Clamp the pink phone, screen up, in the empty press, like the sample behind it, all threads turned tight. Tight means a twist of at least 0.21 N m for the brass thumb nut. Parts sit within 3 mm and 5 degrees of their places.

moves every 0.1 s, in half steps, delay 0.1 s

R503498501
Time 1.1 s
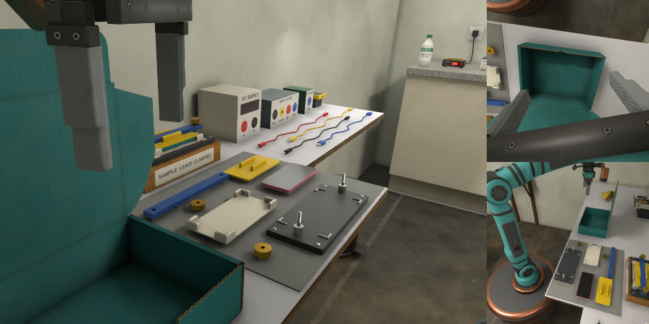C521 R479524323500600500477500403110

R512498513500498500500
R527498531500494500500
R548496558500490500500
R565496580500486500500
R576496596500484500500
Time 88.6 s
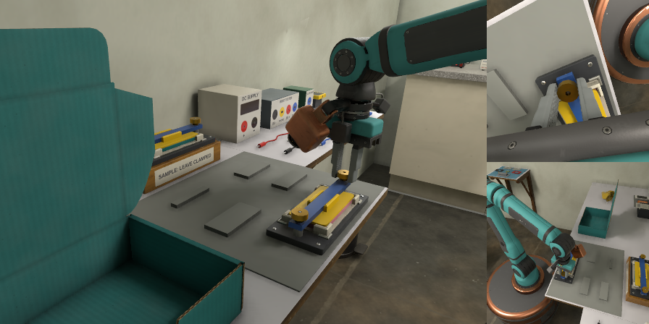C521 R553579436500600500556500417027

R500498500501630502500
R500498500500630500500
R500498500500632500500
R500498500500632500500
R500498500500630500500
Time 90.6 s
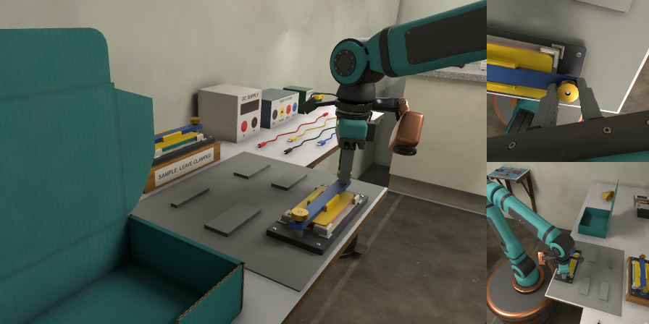C521 R552579436500600501537500593027

R502496499498562501500
hold
hold
R502496499500502500500
hold
hold
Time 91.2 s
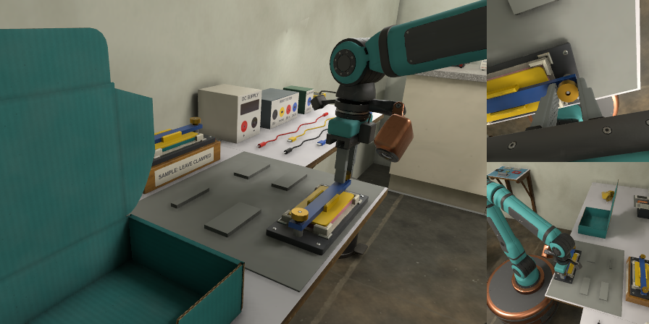C521 R552579436500600500561500579027

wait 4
R502494499
hold
hold
R502494499500500500510
hold
hold
hold
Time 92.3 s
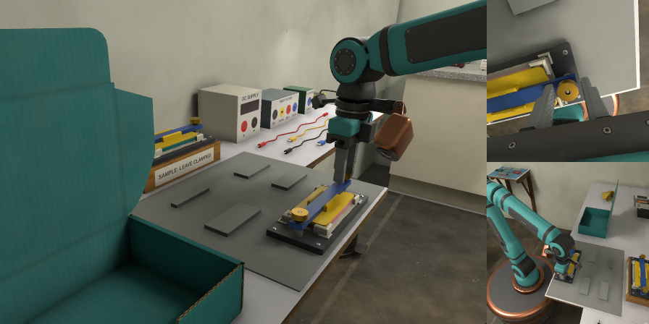C521 R553579436500600500561500579037

R502500499500474500500
R502500499500430500500
R502498499500392500500
R502498499500374500500
R502498499500370500500
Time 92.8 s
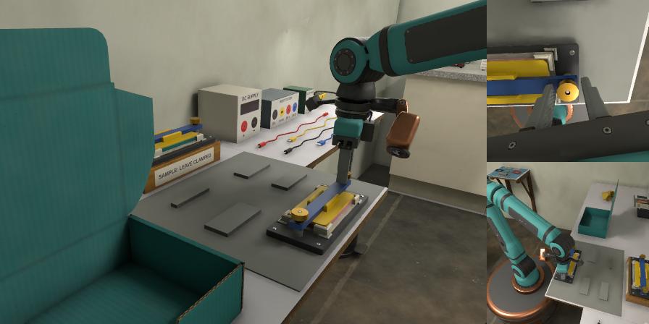C521 R552579436500600500520500598037

R502498499500370500500
R502498499500370500500
R502498499500370500500
R502498499500370500500
R501498497501370502500
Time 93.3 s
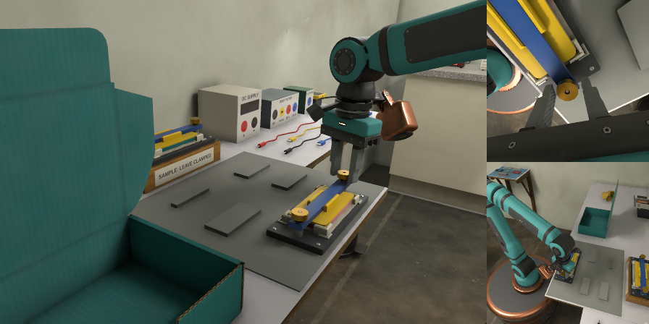C521 R552579436500600499427501568037

R501498497501370502500
R502498499501370502500
R502498499503368501500
R502498499501368502500
R502498499500370500500
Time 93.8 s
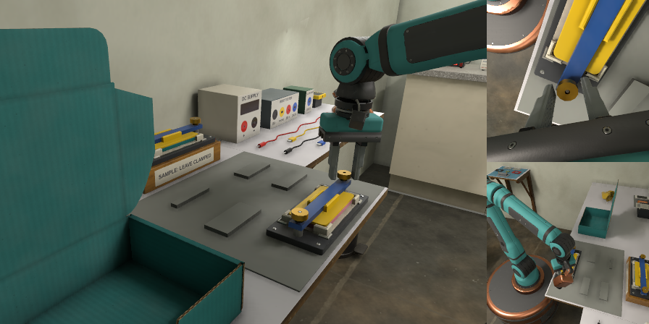C521 R552579436500600500404500472037

R502498499500370500500
R502498499500370500500
R502498499501370502500
R502498499501370502500
R502498499501370502500
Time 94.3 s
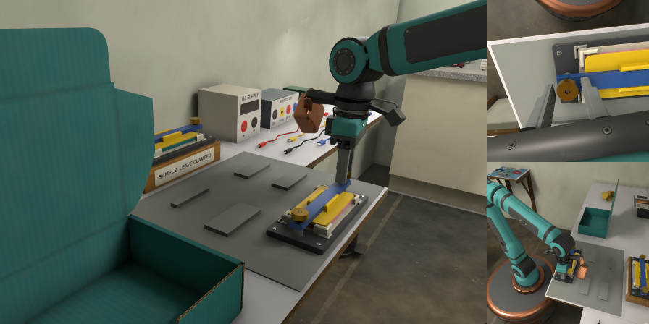C521 R552579436500600500474500403037

R502498499500370500500
R502498499500370500500
R502498499500368500500
R502498499500368500500
R502498499500370500500
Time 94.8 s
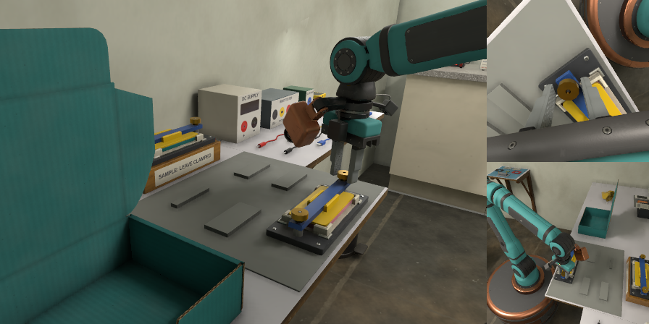C521 R552579436500600501570501428037

R502500499499370498500
R502498499499370498500
R502498499500370500500
R502498499498394501500
R502498499500438500500
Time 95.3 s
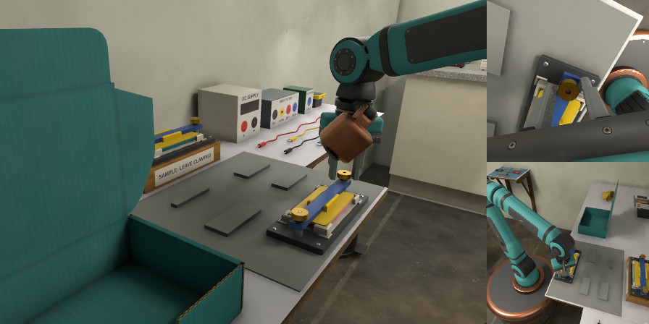C521 R552579436500600500598500522037

hold
R502498499500496500500
R502498499500500500478
hold
hold
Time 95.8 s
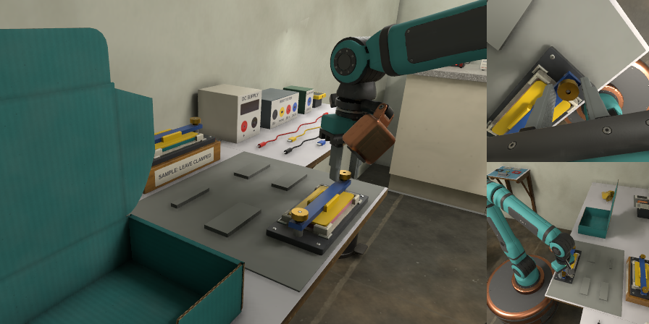C521 R553579436500600500592500539027

hold
R502498499500526500500
R502498499500568500500
R502498499500608500500
R500498500500626500500
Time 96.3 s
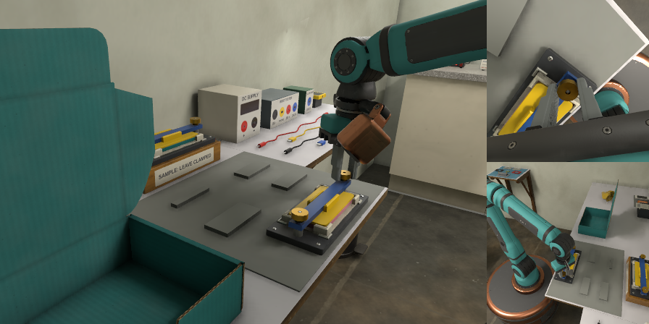C521 R553579436500600500599500515027

R500498500500630500500
R500498500500630500500
R500498500500630500500
R500498500500630500500
R500498500500630500500
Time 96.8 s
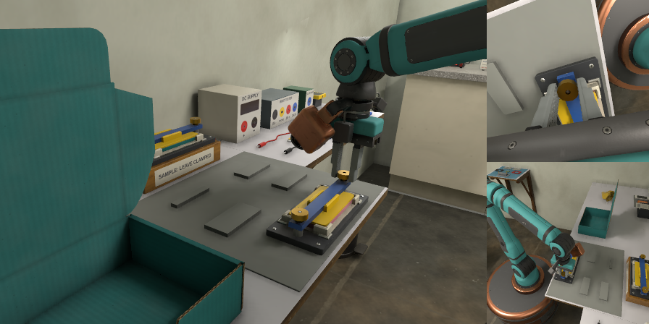C521 R553579436500600500564500423027

R500498500500630500500
R500498500500630500500
R500498500500632500500
R500498500500632500500
R500498500500632500500
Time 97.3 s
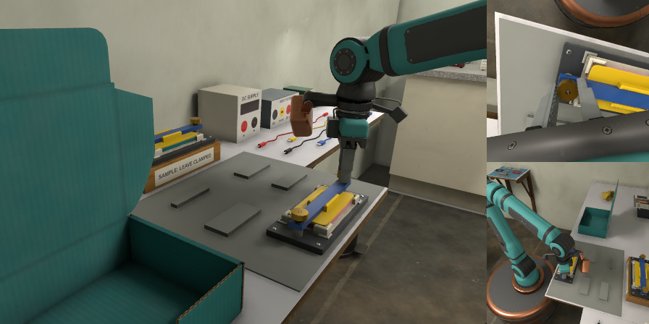C521 R553579436500600500468500405027

R500498500500630500500
R500498500500630500500
R500498500500630500500
R500498500500630500500
R500498500500630500500
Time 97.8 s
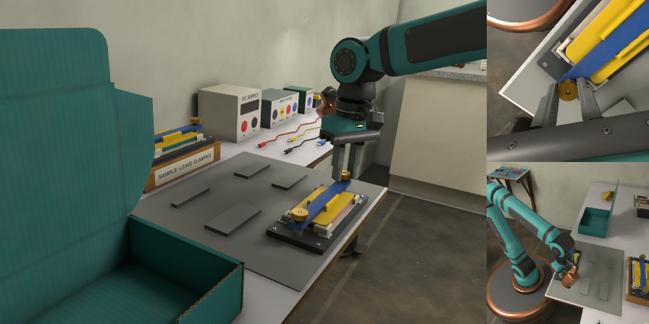C521 R553579436500600500402500479027

R500498500500630500500
R500498500500632500500
R500498500500632500500
R500498500500630500500
R500498500500630500500
